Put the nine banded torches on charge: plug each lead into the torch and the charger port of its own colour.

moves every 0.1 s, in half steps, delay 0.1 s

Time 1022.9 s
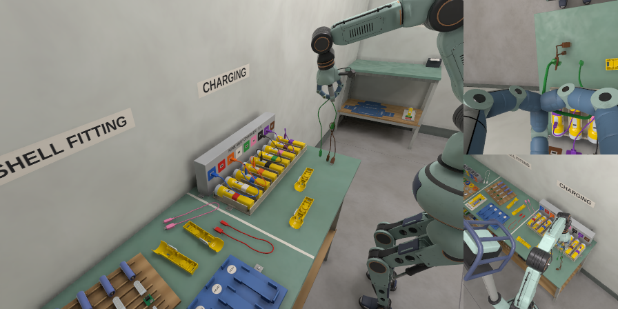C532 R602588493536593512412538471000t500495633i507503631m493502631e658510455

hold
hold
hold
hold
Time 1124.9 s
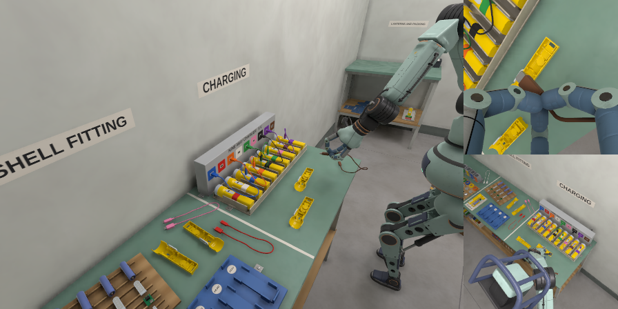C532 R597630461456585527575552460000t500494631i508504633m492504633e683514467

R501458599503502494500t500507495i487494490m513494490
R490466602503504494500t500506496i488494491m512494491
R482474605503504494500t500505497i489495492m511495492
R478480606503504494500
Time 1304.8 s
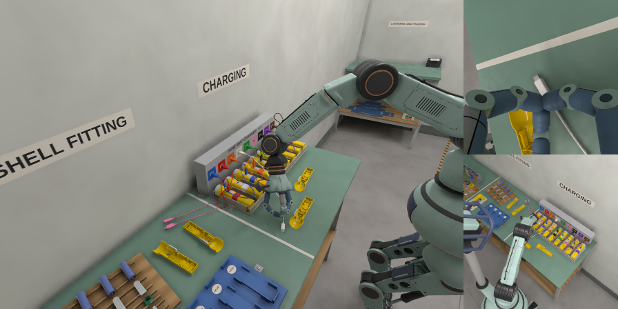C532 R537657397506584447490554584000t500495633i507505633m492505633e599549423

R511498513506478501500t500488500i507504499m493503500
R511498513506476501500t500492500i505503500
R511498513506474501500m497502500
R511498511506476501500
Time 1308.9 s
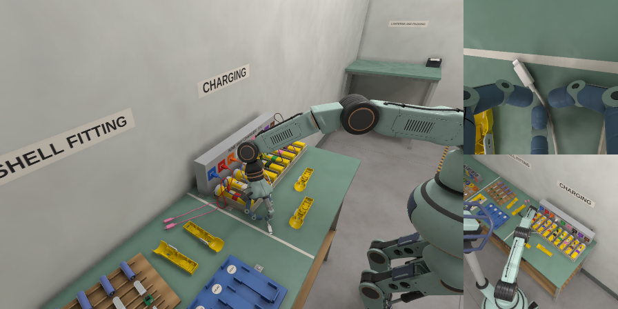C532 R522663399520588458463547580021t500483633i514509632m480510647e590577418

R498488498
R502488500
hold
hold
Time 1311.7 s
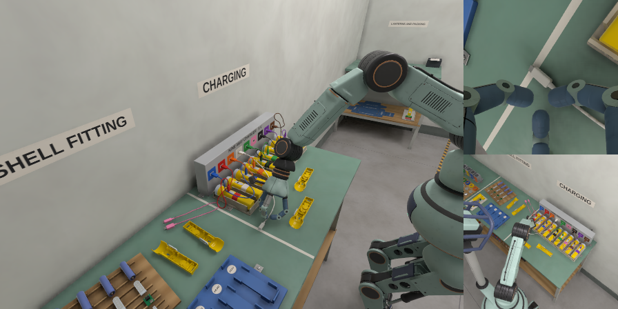C532 R525660398467583456551555566018t500483633i515508633m485509633e602543422

R486520499502522500500
R489530493
R492528495500500502500
R498522498
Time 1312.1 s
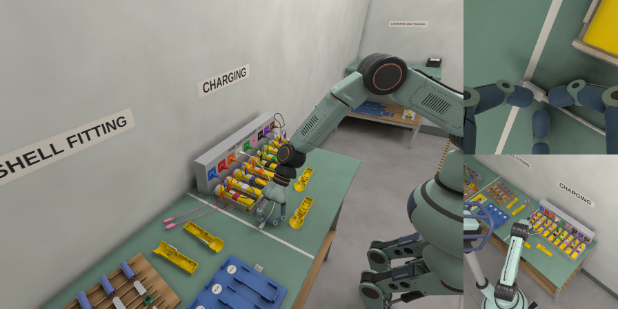C532 R522666398461584461559555559018t500483633i515508633m485509633e600545420

R500510500
hold
R498508498
Rm499503501
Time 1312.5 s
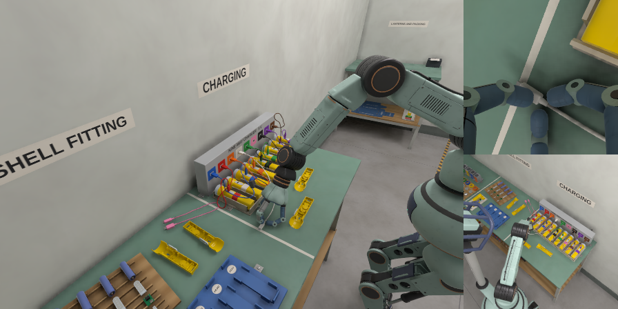C532 R522666398461583461559555559017t500483633i515507632m486507632e600545420

Rt500505500i496499501m504500501
Ri496499500
Rt500505500i495499500m504499501
Rt500505500i495499500m504499500
Rt500505500i495499500m505499500
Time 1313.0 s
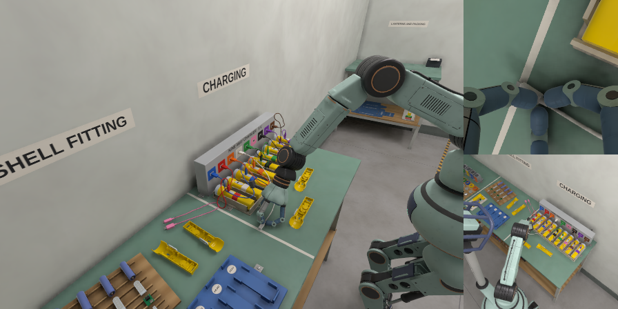C532 R522666398461584462559555559009t500488633i512505632m489505632e600545420

Rt500505500i495499500
Rt500501499i498500499m502501499
Rt500502498i495498496m505499496
Rt500504497i494497495m506498496
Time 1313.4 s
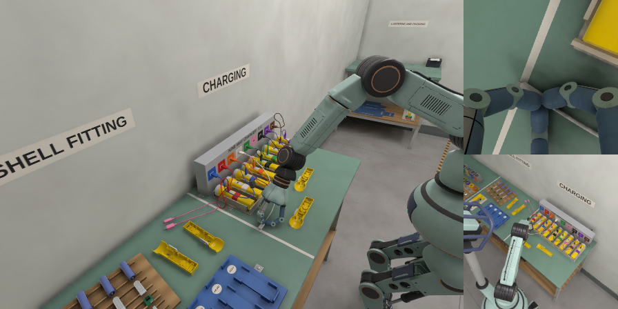C532 R522666397461583461559555559004t500492633i509505634m490504633e600545420

Rm507498497
Rt500504498i493497495m507498496
Ri492497495m508498496
hold
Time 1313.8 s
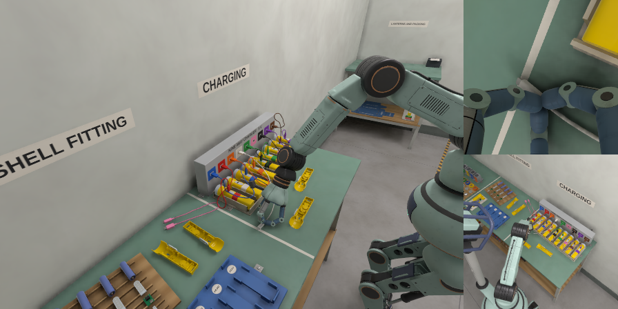C532 R522666398461583462559555559001t500493631i509504633m491503632e600546420

Rt500504498i491496494m509497495
R498500500t500505497i490496493m510497494
R498494500i489495492m510496493
R498486500t500506496i489495491m511496492
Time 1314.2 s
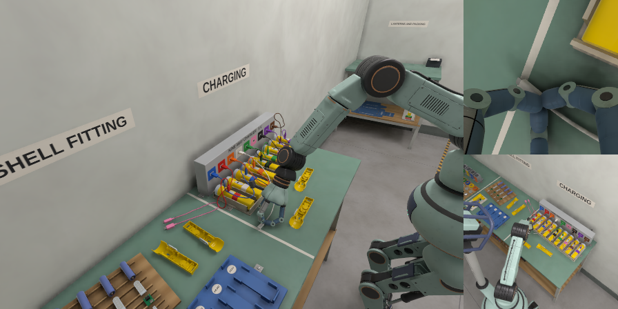C532 R522666398461583461559555559001t500494631i509504633m491503632e600545420

R500478500i488494490m512495492
R502474500t500507496i487494490m512495491
R500472500
R500474500t500508495i486493488m514494490
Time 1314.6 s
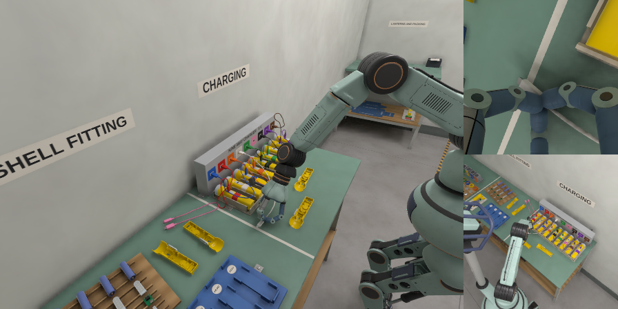C532 R522661398461583461559555559000t500494631i509504633m491503632e602542419

R500478500
R500488500
Rt500505497i489495492m511495493
hold
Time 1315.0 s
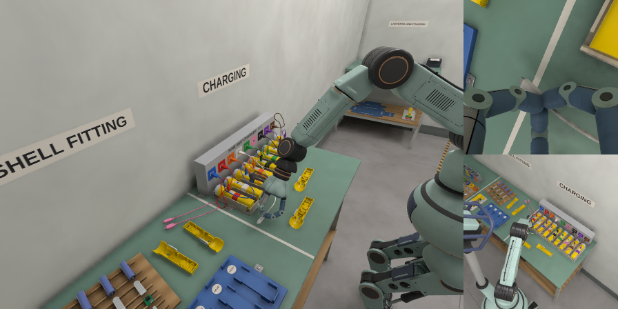C532 R522658398461583461559555559000t500495631i509504633m491503632e603540419

hold
R498494500502498496500i488495491
R498488502507494493500
R496480504513490489500
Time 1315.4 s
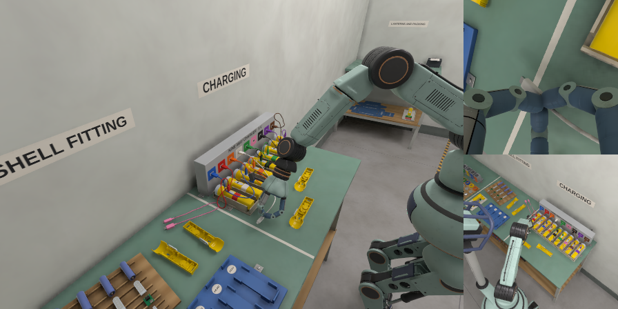C532 R522657398463585462559553560000t500495631i509504634m491503633e604539419

R495474506517486486500
R493466509524478482500
R491458513530468479500
R490452519536460479500t500506495i487494490m512495491
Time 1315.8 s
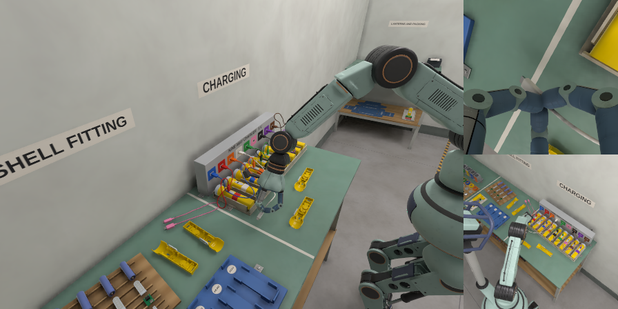C532 R521651399475592469556540572000t500495631i509504634m491503633e604539417

R490450523540452482500t500507495i486493489m513494490
R487450529539448488500t500508494i484492488m515493489
R487456533535444491500
R486462537532442497500i484492487
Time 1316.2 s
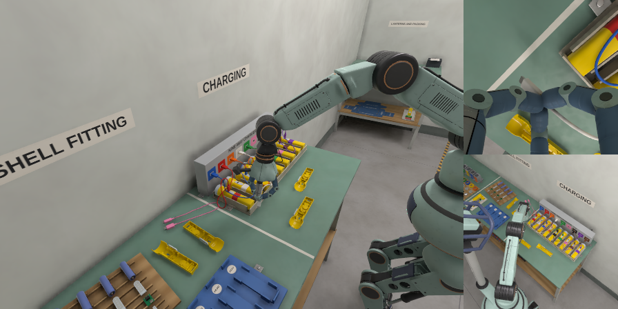C532 R519639406495600495525507597000t500495631i509504634m491503633e601542411

R484470541532442501500t500509494
R481476546532440503500
R479484550531442507500
R479490552533444513500
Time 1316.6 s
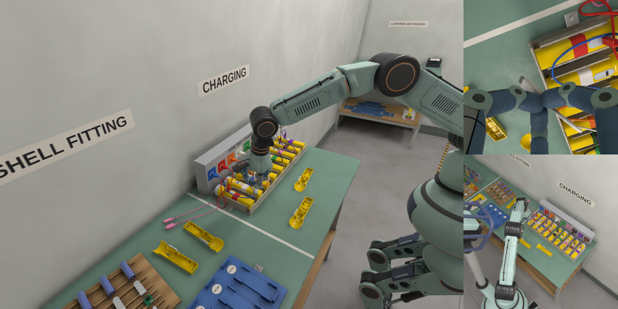C532 R515634415493599513486486598000t500495632i509504634m491503633e601541409

R481496552536448518500
R481500552540452522500
R481502550540456524500
R484502541534466525500
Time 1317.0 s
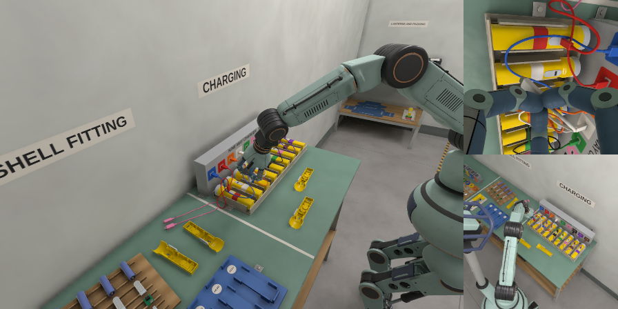C532 R510632427472590533453457577000t500495632i509504634m491503633e605536410

R487504535528474525500
R489504529522480522500
R490508525520484520500
R488512521516488518500
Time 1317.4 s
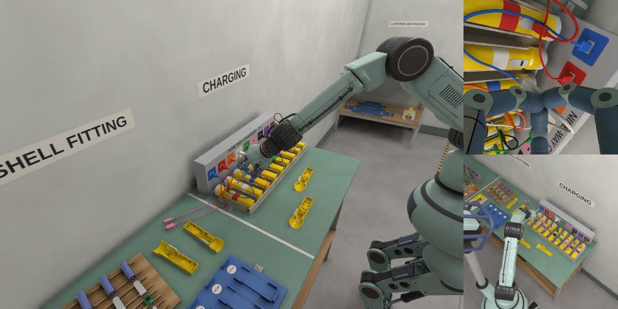C532 R506632436449575543449434554000t500495632i509504634m491503633e607533412

R486518521513490513500
R482532524509494509500
R478544524
R482542516
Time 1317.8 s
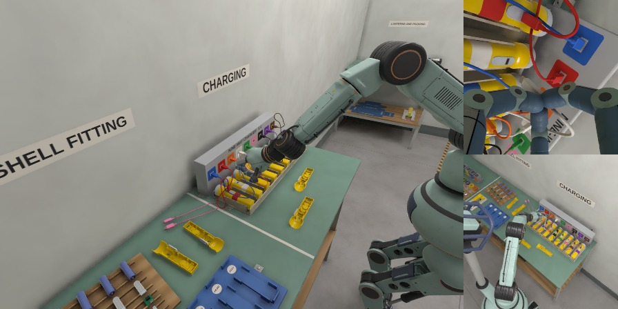C532 R502638442439565545452424544000t500495632i509504634m491503633e603539415

R489530509
R496514504
hold
hold
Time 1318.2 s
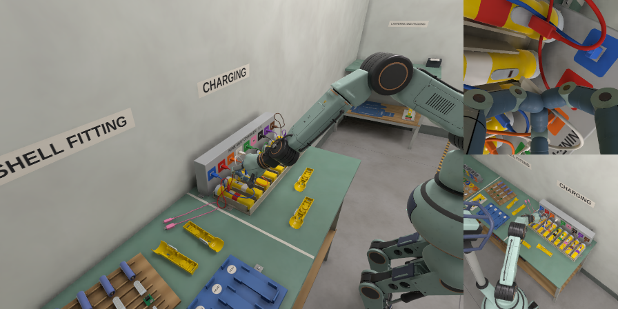C532 R500643443438564546452424544000t500495632i509504634m491503633e601543415

R505508494498500498500
R509514491498502498500
R507514495500502498500
R502510500
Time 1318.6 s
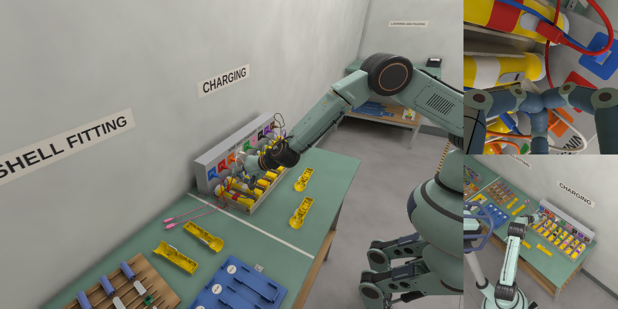C532 R501645442439565546452424544000t500495632i509504634m491503633e601543415

R499506506
R497506508
R497506508
R497508508
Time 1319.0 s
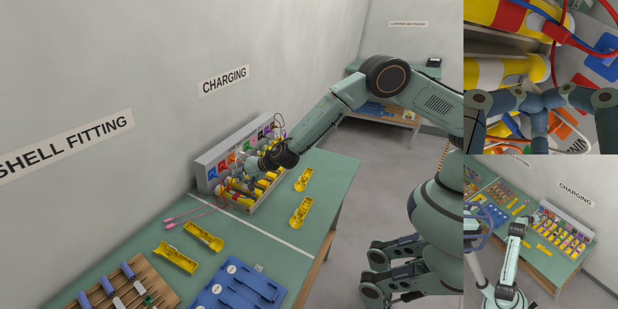C532 R501647443440565546452424544000t500495632i509504634m491503633e600544415

R498512504
R500514500
R500514498
hold
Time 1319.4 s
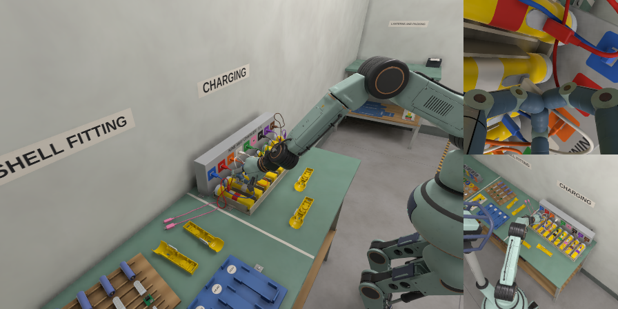C532 R501648444439565546452424544000t500496632i509505634m491504633e600545415

hold
hold
R500516500
R500522498
R500524498
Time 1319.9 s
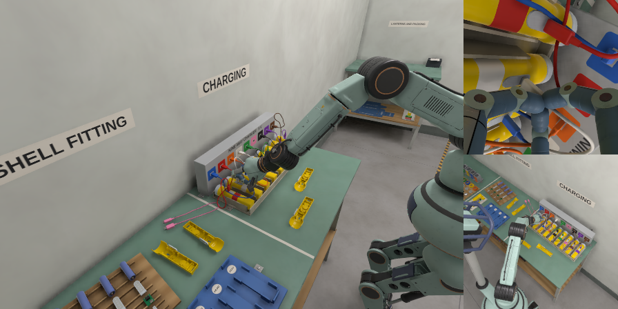C532 R501648444439565546452424544000t500496632i509505634m491504633e599546415

R500524500
hold
Rm516491488
R498514502
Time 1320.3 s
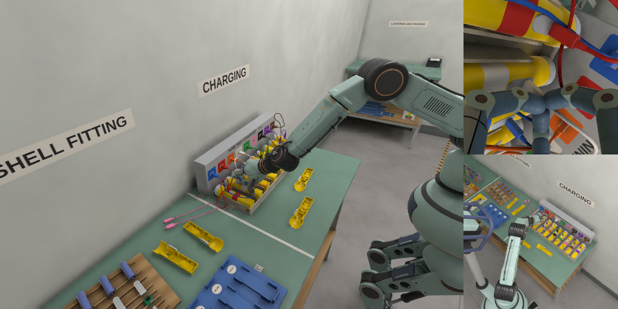C532 R501649444439564546453424544000t500497631i509506634m491506633e599546415

R498506502
R498500502
R500494502
hold
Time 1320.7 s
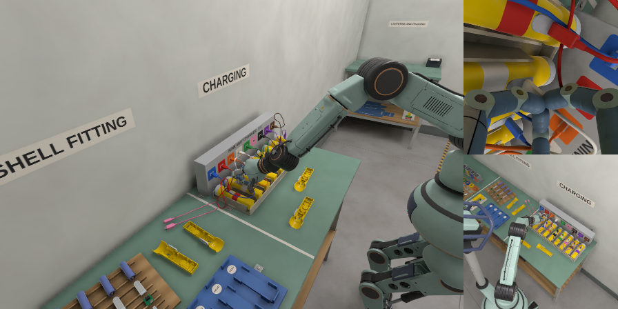C532 R501649444440565546452424544000t500496631i509505634m491505633e599546415

Rt500505496i488493490m512494492
hold
hold
hold
Rt500504496i489494491m510496492
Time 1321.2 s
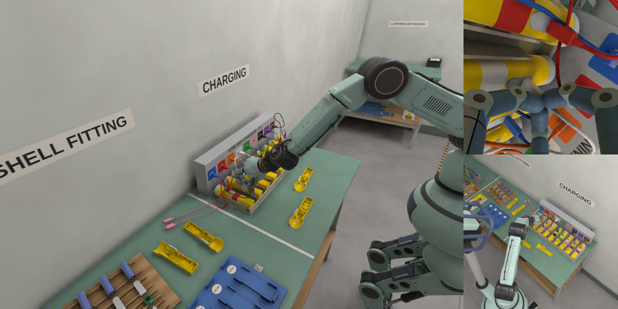C532 R501648444440565546452424544000t500495632i509504634m491503633e600545415

Rt500498499i496498495m504499496
Rt500491501i503503498m497504499
Rt500489502i506505499m494505500
Rt500491501m493505500
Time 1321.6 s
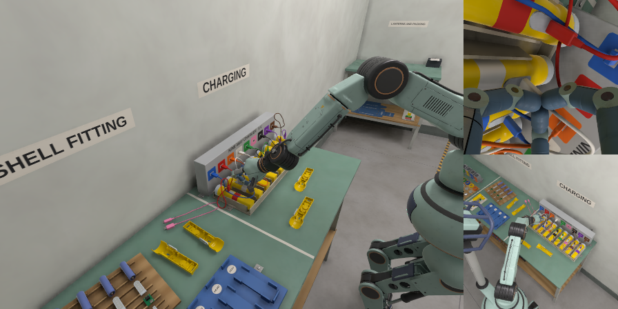C532 R501648444440565546452424544005t500489632i510505632m491505632e600545415

Rm496503501
R500500500m498501500
hold
R509490493
R524474482
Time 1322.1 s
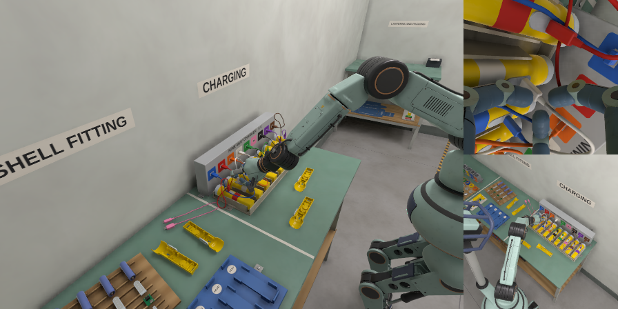C532 R501648444440565546452424544018t500483632i515509633m485509632e600545415

R530466477496504498500
R526472480491508491500
R517480486487510485500
R513484489484514482500
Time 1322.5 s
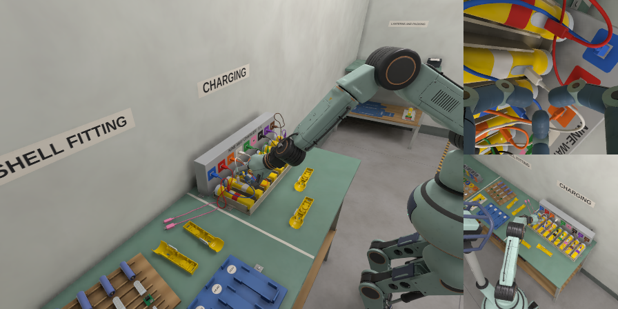C532 R507642439444570545451428549018t500483632i515509633m485509632e604537413

R511484489482518482500
R511484489480520482500
R515482487474526479500
R519478486468534477500
